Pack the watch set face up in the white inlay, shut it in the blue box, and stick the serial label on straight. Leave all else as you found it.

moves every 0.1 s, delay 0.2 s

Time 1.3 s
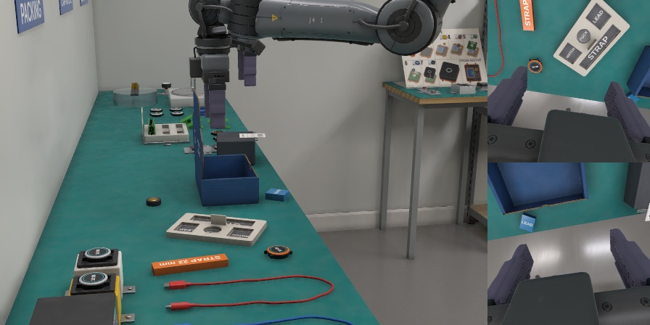C516 R500568661500600500485500599094e550470706 L484571561500600500485500599094e567522524

hold
R500492500
R500480500
R500476501
R500481500
R500488500
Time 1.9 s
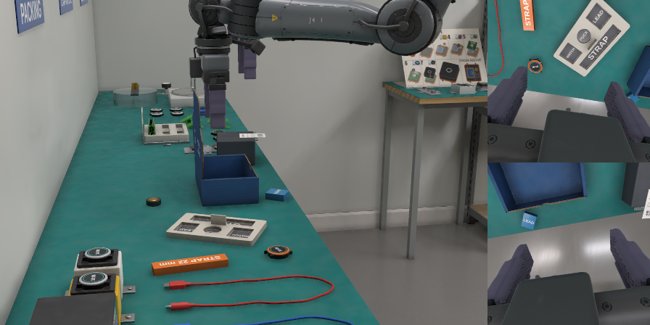C516 R500563661500600500485500599094e550468707 L484571561500600500485500599094e567522524

hold
hold
hold
hold
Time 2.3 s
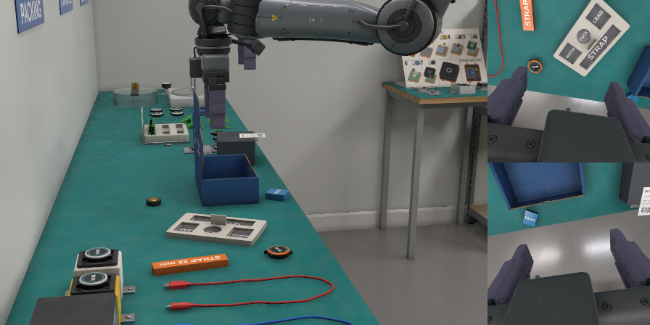C516 R500558661500600500485500599094e550465708 L484571561500600500485500599094e567522524

hold
B501499500
B508496500
B520489500
B532482500
B542477500
B548474500
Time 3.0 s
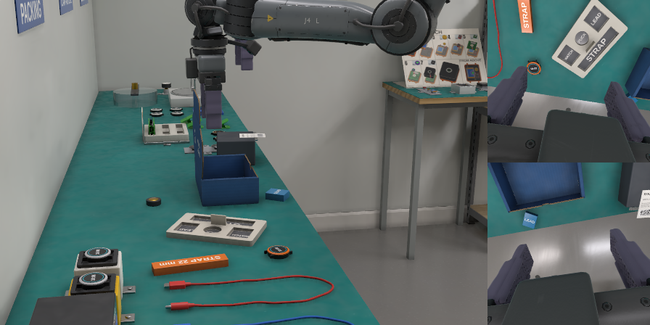C516 R496558662500600500485500599094e546465709 L481572562500600500485500599094e562522525

B551473500
B549474500
B542477500
B533482500
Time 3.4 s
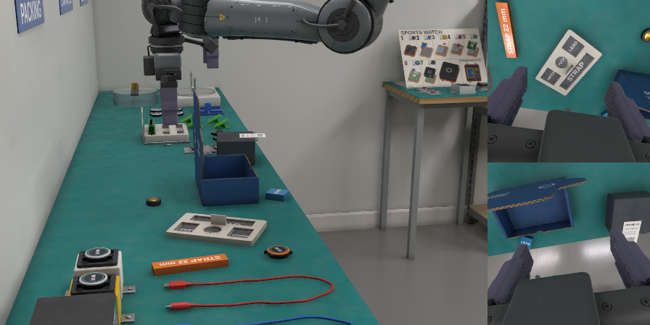C516 R474558671500600500485500599094e524465717 L458571570500600500485500599094e540522533

B522488500
B509495500
hold
hold
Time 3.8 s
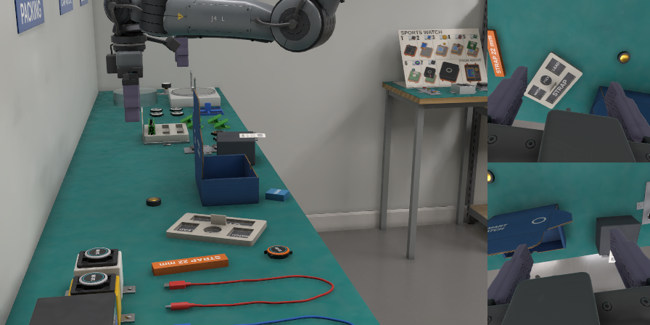C516 R456557677500600500485500599094e508465723 L441571576500600500485500599094e524522540

hold
R499499500
hold
hold
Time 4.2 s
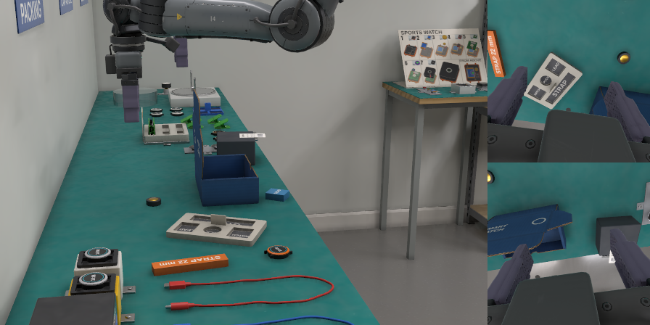C516 R457558677500600500485500599094e508465723 L441571576500600500485500599094e524522540

hold
L508509492500499500460
L516519483500498500460
L522526476500498500460
L523528473500498500461
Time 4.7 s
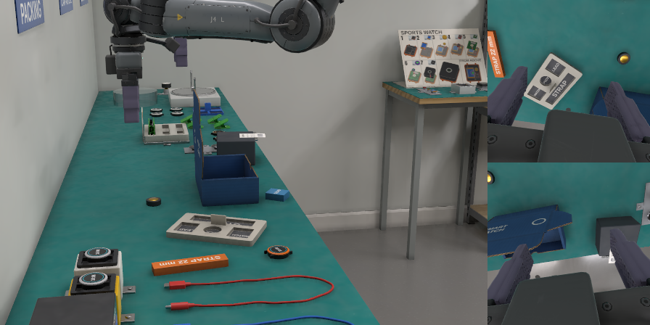C516 R457557677500600500485500599094e507465723 L442573575500600500485500599094e525523539

L525530472500498500500
L526531472500498500500
L525530473500497500500
L525530473500497500500
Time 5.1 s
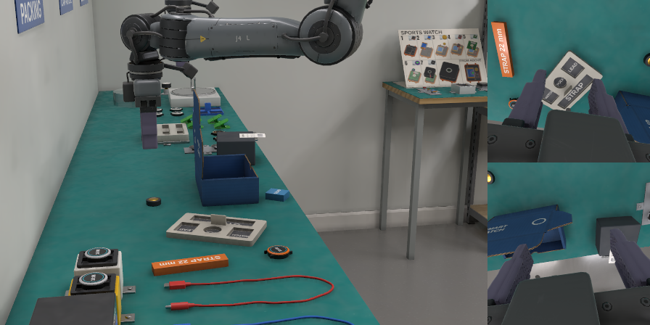C516 R457558677500600500485500599094e507465723 L453585564500600500482500598049e537528532

L525529472500498500500
L525530472500498500500
L525530473500497500500
L525530473500497500500
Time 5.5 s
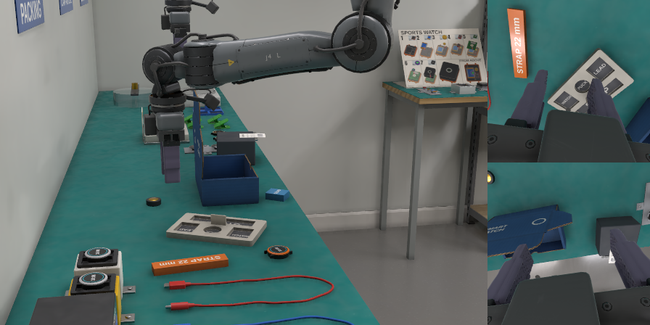C516 R457558677500600500485500599094e507465723 L464599551500600500478500597049e550530526

L525530473500498500500
L524528473499498500500
L518522479500498500500
L511514487
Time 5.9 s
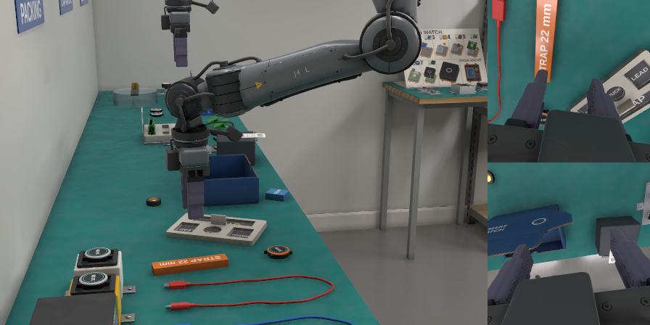C516 R457558677500600500485500599094e507465723 L475612539500600500474500597049e560530522

L505506495
L502502498
hold
hold
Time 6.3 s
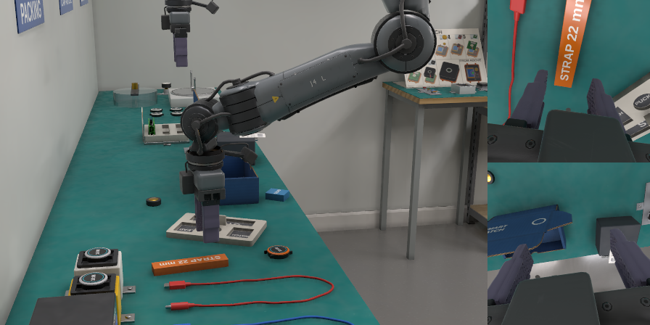C516 R457558677500600500485500599094e507465723 L481619532500600501472500596049e564529521

L500510500499499500493
L500521499
L500525499500500500500
L500524500
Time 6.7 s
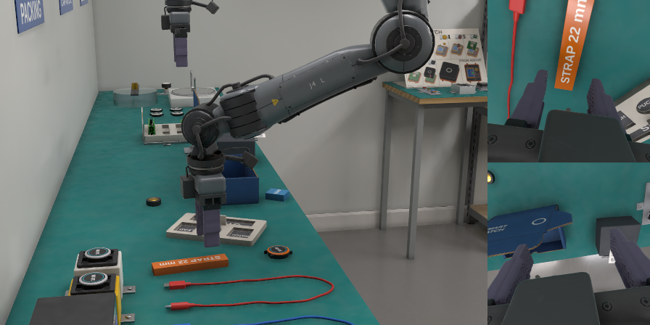C516 R457558677500600500485500599094e507465723 L481623532500600500472500596049e563530520

L500517501
L500509500
L500504500
hold
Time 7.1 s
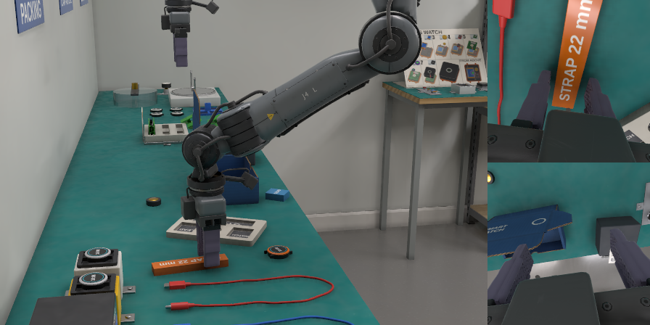C516 R457558677500600500485500599094e507465723 L481631532500600500472500596042e558530520

L500500500
L500500500500500500482
hold
hold
hold
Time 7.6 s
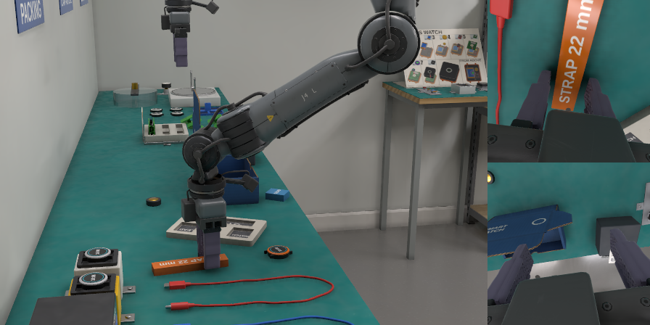C516 R457558677500600500485500599094e507465723 L481632532500600500472500596042e557530521

hold
hold
R502501499500501500468 L500498500
R514505496500503500500 L501488502
R529511493500505500500 L502479506500502500500
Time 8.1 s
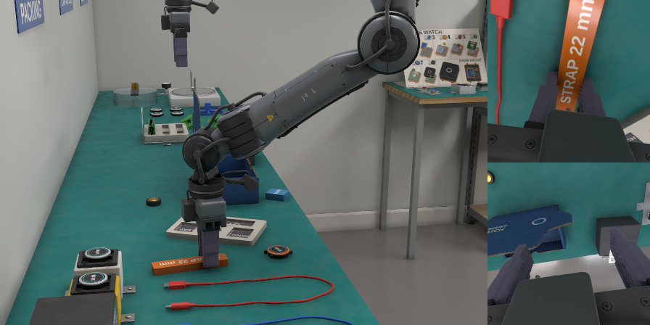C516 R457558677500600500485500599094e507465723 L481632532500600500472500596027e557530521

R540515491500508500500 L507477520500508500500
R545517489500509500500 L510479535500513500500
R546518489500510500500 L512486544500515500500
R547518488500510500500 L511492545500516500500
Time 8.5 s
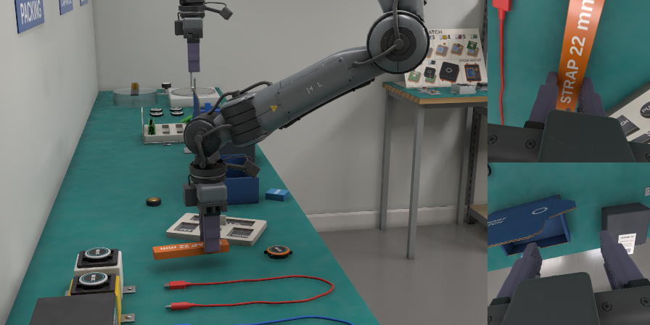C516 R468562674500600500493500600064e511464725 L482624536500600500477500597027e562530520

R546519486499510500500 L512497545500516500500
R543522484499510500500 L512499546500515500500
R536528479500510500500 L512500546500515500500
R528532474500510500500 L511501545501515500500
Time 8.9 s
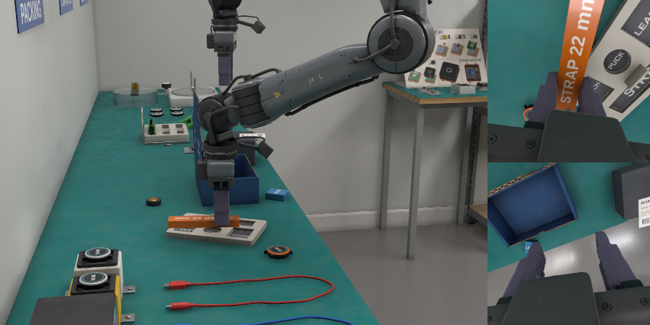C516 R489570668500600500509500600062e516463727 L488620556500600500501500600027e562530519

R521535470500510500500 L510507539501513500500
R518537469500510500500 L509514533500511500500
R516538468499509500500 L505517519500506500500
R516538469500509500500e503538478 L501515506
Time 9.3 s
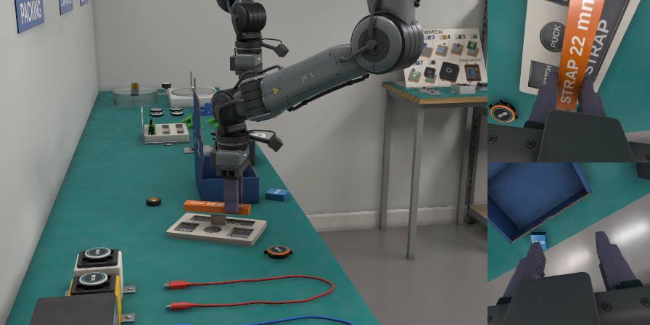C516 R502584657500600500525500597062e518477723 L493622576500600500523500597027e557530523

R515538468500510500500 L500508499
R514537468500510500500 L500502498
R516537469500509500500
R516535470499509501500
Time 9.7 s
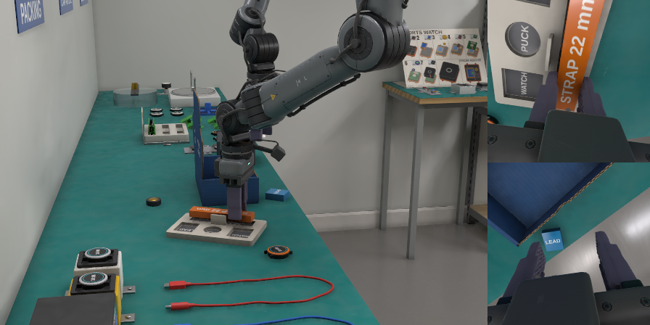C516 R509602643500600500539500592062e519495713 L494627581500600500528500596027e553530527

R512527477499507501500 L500500500
R507518486500504500500
R503508494500502500500
R500502498 L500500500500501500500
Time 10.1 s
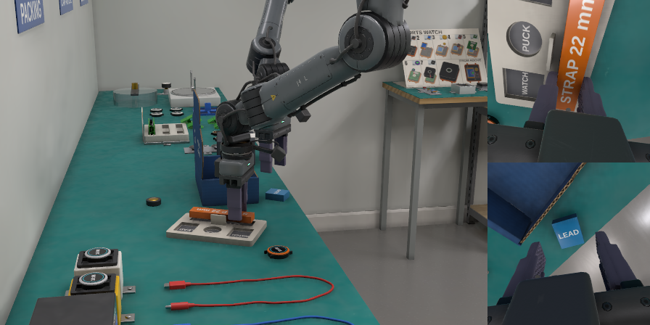C516 R516617630500600500551500586062e524508702 L494628580500600500528500596027e553530527

hold
hold
R501510500500494500493e493503496 L500501500
R503522501500489500500 L500502500
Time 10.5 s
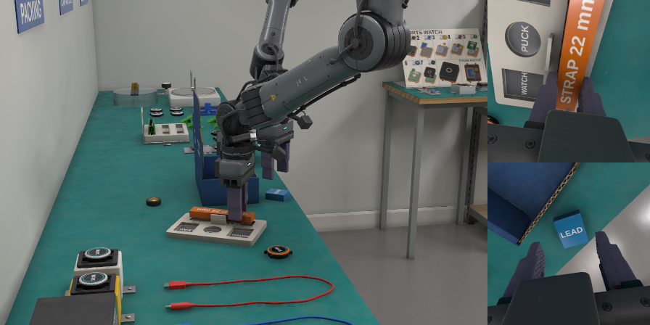C516 R517619629500600500552500585062e524510700 L494628581500600500529500596027e553530526

R503525501500490500500 L500504499
R502523501500494500500 L501506500
R501517500 L501505500
R500510500500499500482 L500503500500500500509
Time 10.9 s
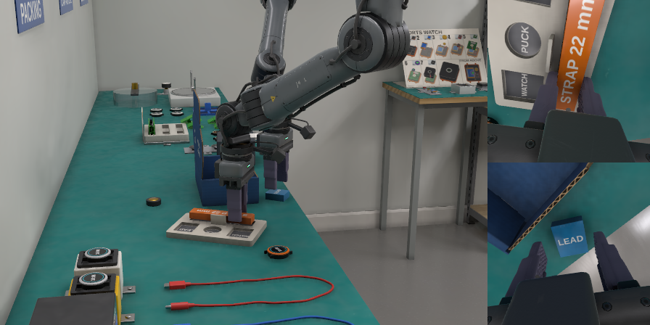C516 R518627629500600500542500591055e522512696 L494629580500600500529500596027e553530527

R500505500 L500502500
hold
hold
hold
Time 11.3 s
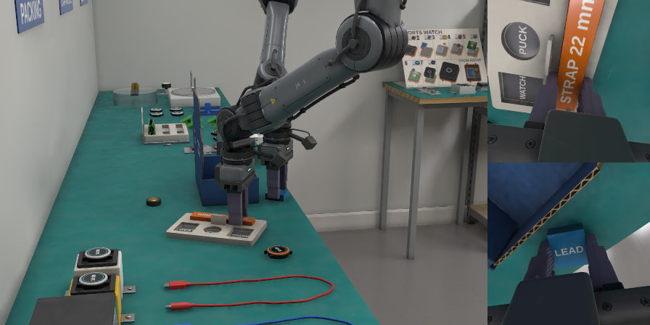C516 R518632629500600500539500592040e522514694 L495630580500600500529500596027e552530527

R500501501500501500497
L500498500
R500501501500500500500 L501489499
R500499500 L503479496
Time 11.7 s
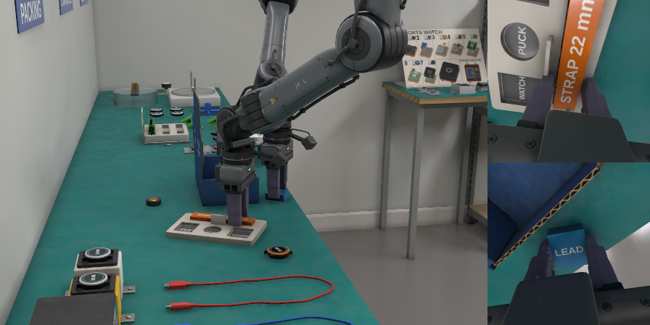C516 R518632629500600500540500592039e522514694 L494630580500600500529500596036e552530527

R500489497500499500500 L512477485
R500477490500496500500e495495505 L522479475e527497470
R501476475500488500500e490501494 L528482469
R500480458500480500500e488510480 L528484467
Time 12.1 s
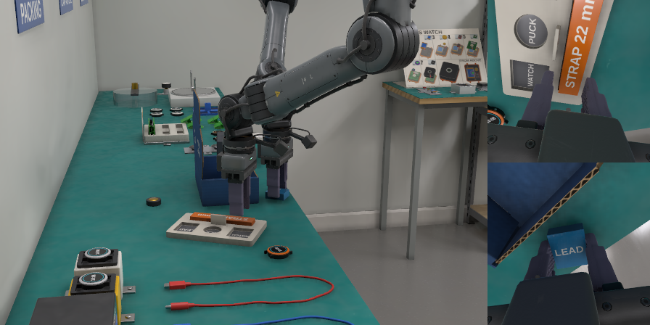C516 R518630629500600500539500592039e522514694 L497623578500600500529500596036e558530522

R500482450500477500500e489515471 L528485466
R500483451500476500500e490516466 L529484466
R500483452500476500500e492516463 L529484467
R500483451500477500500e494515460 L528485467
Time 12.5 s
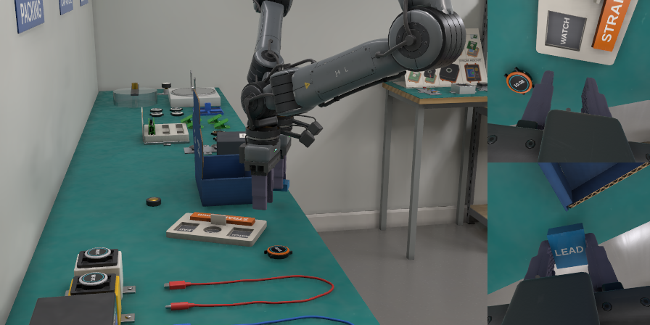C516 R518620613500600500514500599039e517517687 L509615564500600500529500596036e572527508

R499484451500477500500e496514456 L528485467
R495485453501476500500e495512454 L527485469
R482491460501473500500e485505456 L521489476
R467498469500471500500e473497461 L513493485
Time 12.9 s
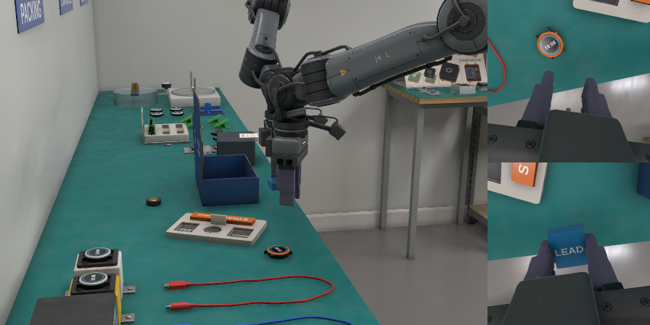C516 R518613591500600499477500597039e514523670 L522608549500600500529500596036e587518496

R455504483500473500500 L504496494
R451509493500475499500
R450512497500476499500
R450512496500477500500
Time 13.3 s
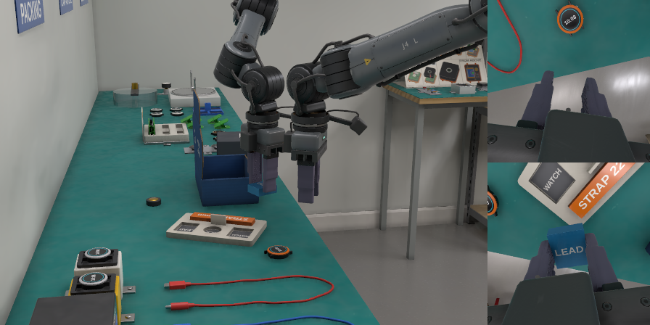C516 R507611577499600500443500582039e504523653 L528604541500600500529500596036e595513492

R450511496500477500500
R451512497500477500500
R456517497500480501500e481484473
R465522497500484500500
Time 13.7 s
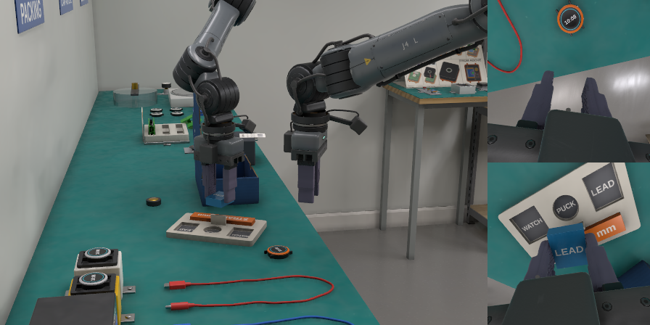C516 R482616575501600500414500551039e490516645 L528604541500600500529500596036e595513492

R479521498500490500500 L501500499
R493516500
R500509502
R501503501
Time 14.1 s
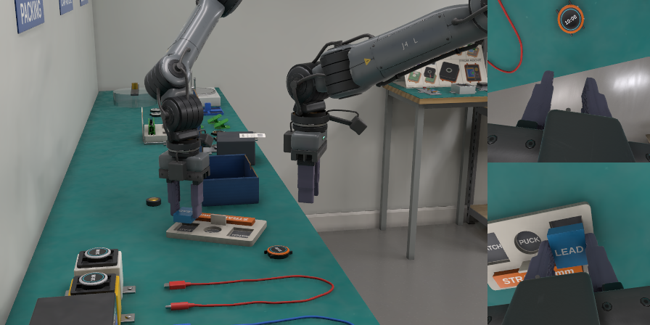C516 R467625574500600500404500529039e486511632 L528604541500600500529500596036e595513492

hold
hold
hold
R500500500
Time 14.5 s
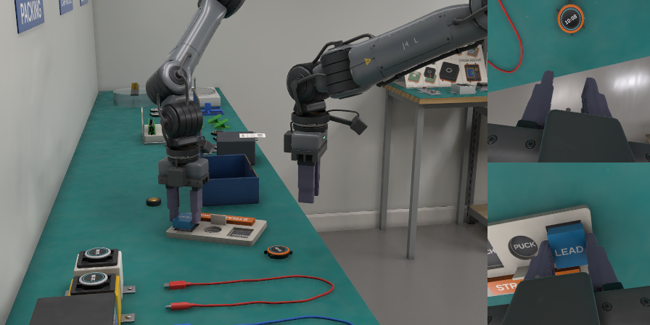C516 R467627574500600500404500529039e487511630 L528604541500600500529500596036e595513492

Le496501496
Le488500487
L499500500e481500482
Le478500481
Le477500482
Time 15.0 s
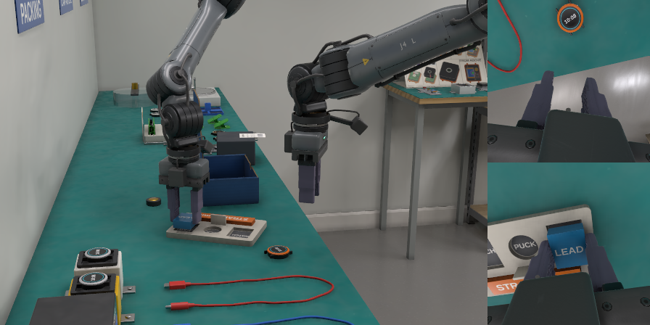C516 R467627574500600500404500529039e487511631 L529604541500600500529500596036e592513489

Le476499483
Le474499484
Le472499485
Le471498486
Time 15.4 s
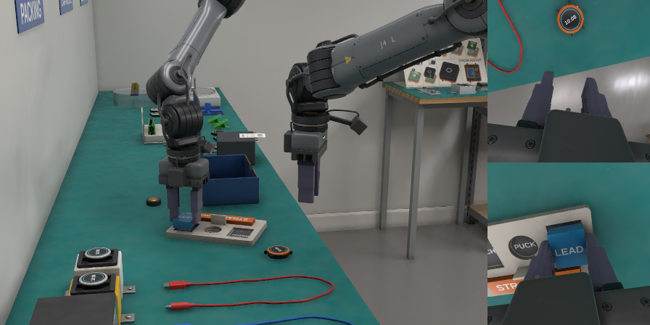C516 R467627574500600500404500529039e487511630 L528604541499600500529500596036e582512480

Le470497487
Le469496488
Le468496489
Le468495491
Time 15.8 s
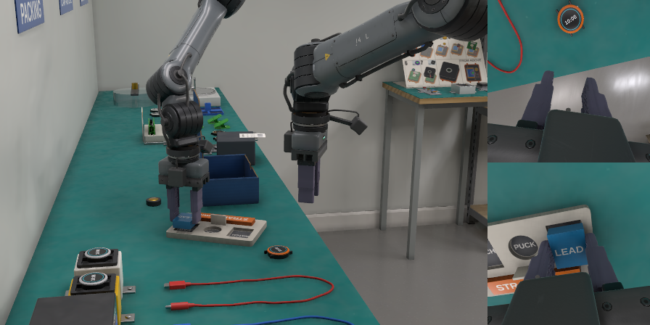C516 R467627574500600500404500529039e487511630 L528604541500600500529501596036e568511473

Le469494493
L500500500
Le493499499
hold
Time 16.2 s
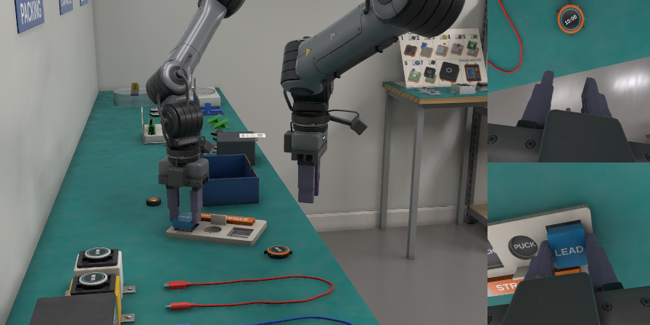C516 R467627574500600500404500529039e487511630 L528604541499600500529500596036e554509469

hold
R501501499
R502502499
R502504499
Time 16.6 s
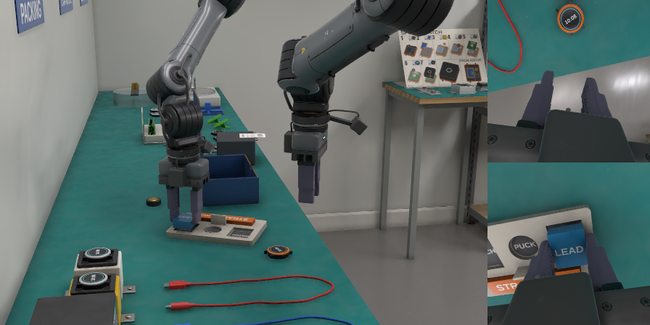C516 R467627574500600500404500529039e487511630 L528604541500600500529500596036e552508469

R500506500
R500505500
R500503499499500500509
R500502500
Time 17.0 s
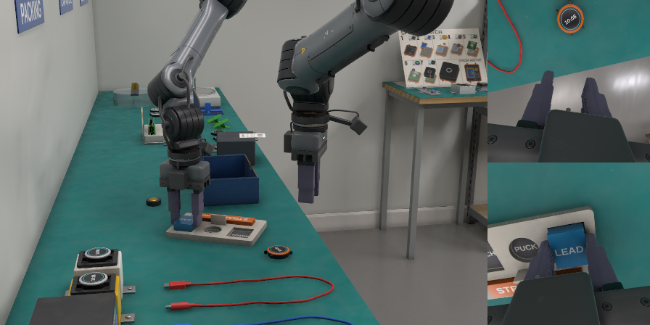C516 R467629574500600500404500529039e488512629 L528604541500600500529500596036e552509469

L500500500
hold
R500498499 L499501500500499500529
R500488500 L494507501500491500500
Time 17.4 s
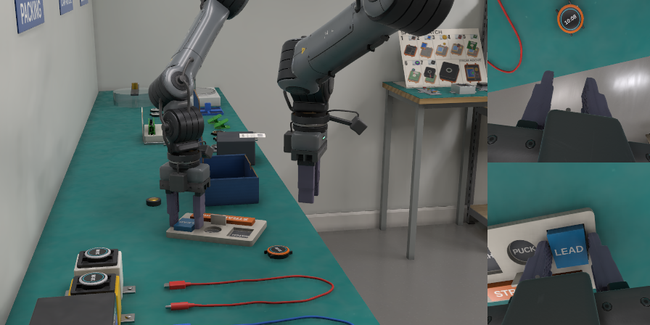C516 R467630574500600500404500529048e488512628 L528604541500600500529500596036e552509469

R499475503 L487513502500482500500
R496465510 L482518504500476500500
R494458515 L480520504500472500500
R494455518 L480521504500471500500
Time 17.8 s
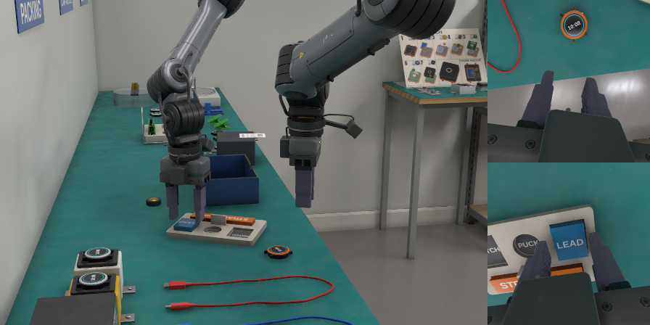C516 R467624574500600499404500529048e486511634 L526607542500600500515500599040e553510471

R494455519e485487531 L481521503500472500500e501512517
R493456520 L485516502500478500500
R491458523 L489510501500486501500
R490466531 L495505501500493501500
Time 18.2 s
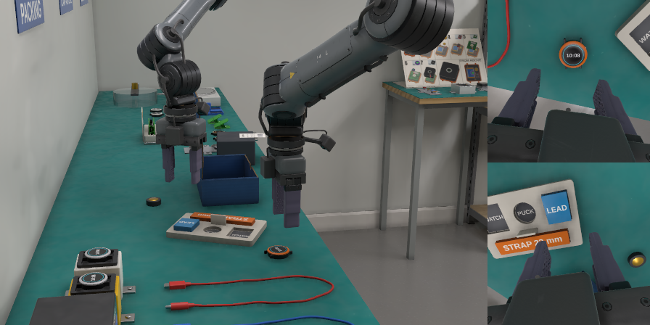C516 R465605582500600499404500529048e479507650 L517617543501600500472500596065e555517479

R488476539e491481534
R486487544e491478536
R484496546e498482537
R485500547
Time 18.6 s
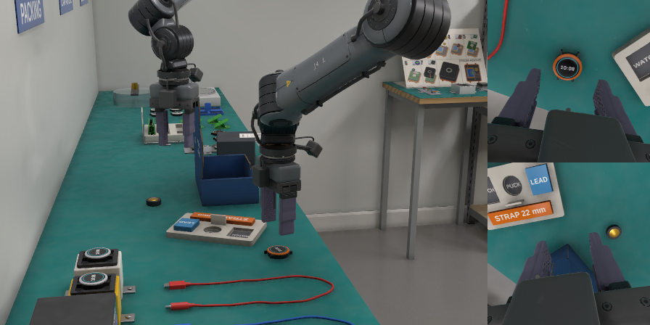C516 R461590595500600499404500529048e475500664 L514619544500600500459500591065e555518482

R485500547
R485500547
R485500545
R489500535
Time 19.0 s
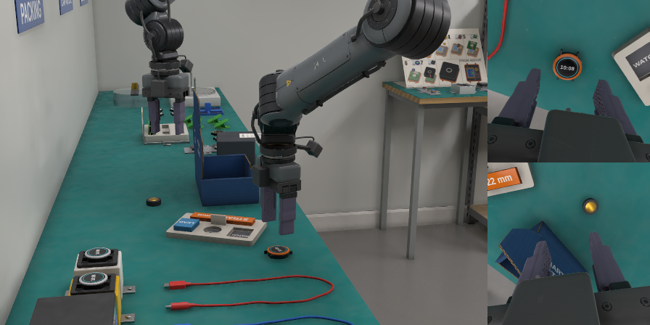C516 R454589616500600500404500529048e476493681 L514619544500600500459500591065e555518481

R493500523
R496501511
hold
hold
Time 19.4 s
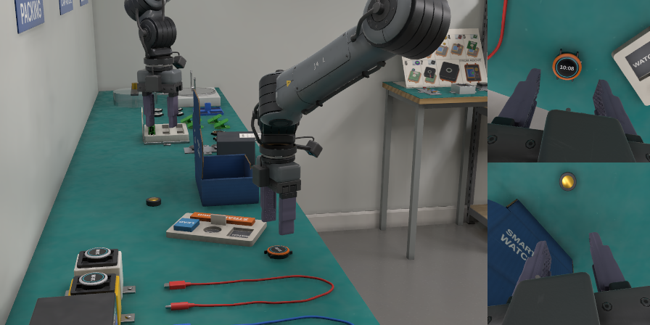C516 R449589632500600499404500529048e480489691 L514619544500600500459500591065e555518481

hold
L500511500500499500493
L500522500500498500500
L500525500500498500500
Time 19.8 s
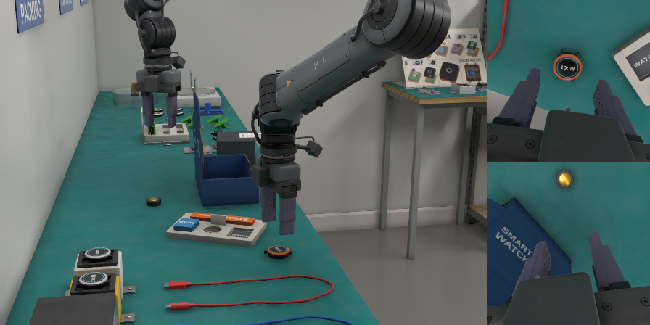C516 R448589632500600500404500529048e480488692 L514619544500600500459500591065e555518481

L500523500
L500517500
L500510500500500500481
hold
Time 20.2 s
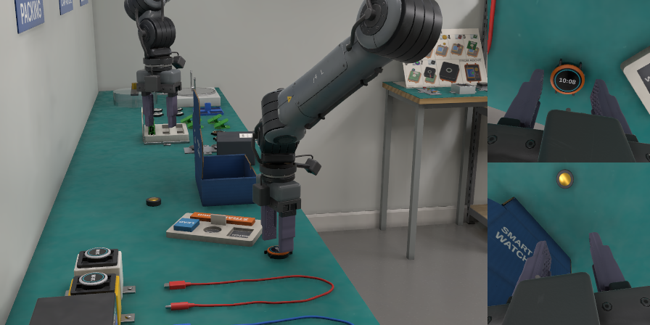C516 R448589632500600500404500529048e480488692 L514630543500600500457500590058e553520485

hold
hold
R500502499500500500509 L500498501
R498513494 L498488503500497500500
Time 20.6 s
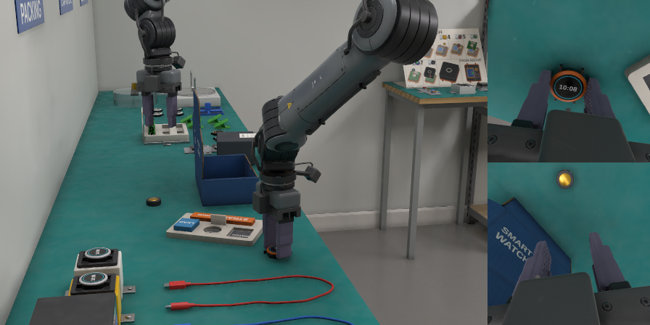C516 R448589632500600500404500529048e480488692 L514632543500600500457500590042e552521486

R496526489 L494479507500493500500e504499498
R495536484 L486481516500481500500e504506512
R494541483 L476487528500469500500e506514529
R493543483 L473490535501463500500e506516540
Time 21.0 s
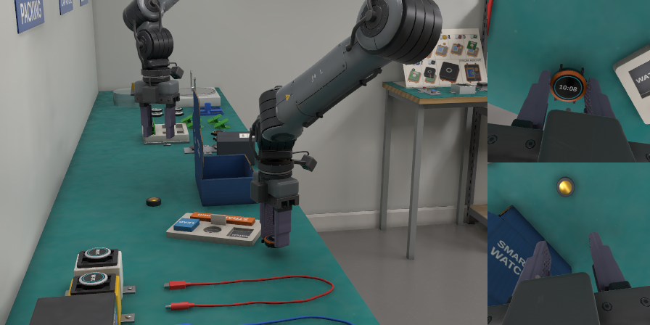C516 R447597629500600499404500529053e479492687 L512626546500600500449500586042e553520486

R493541483 L473492534500463500500e503514541
R495532486 L475499530500467500500e496511538
R496520492 L479506525500473500500
R498509497 L487512515500484500500
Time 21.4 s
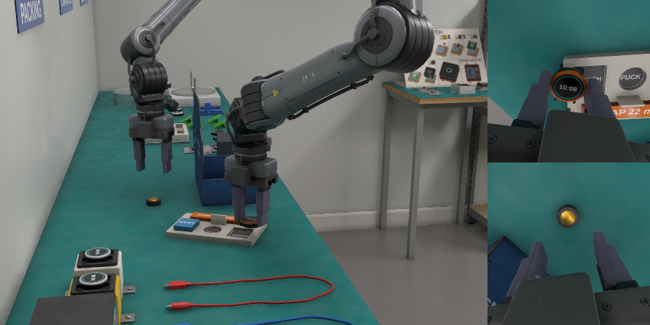C516 R444614622501600500404501529057e478500672 L501622559500600500415500552042e556527501

L496514505
L500509499
R500500499
L500500500
